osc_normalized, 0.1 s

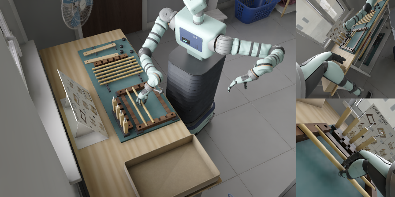R 605 18 49, 0 1 -100, 93 -36 0, 9, tips 12 30 105, 19 52 107, 3 52 108. L 299 463 281, 0 0 -100, -76 64 0, 81, tips 13 10 103, 18 -89 104, 3 -90 105. Base. Camera 1461 819 1489, -48 -43 -76, -67 74 1

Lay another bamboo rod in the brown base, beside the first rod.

[-0.003, 0.002, -0.014, -0.018, 0.016, 0.000, 1.00, 0.000, 0.000, 0.000, 0.000, 0.000, 0.000, 0.000, 0.000, 0.000, 0.000, 0.000, 0.000, 0.000, 0.000, 0.000, -1.00, 0.000, 0.000, 0.000, 0.000, 0.000, 0.000, 0.000, 0.000, 0.000, 0.000, 0.000, 0.000]
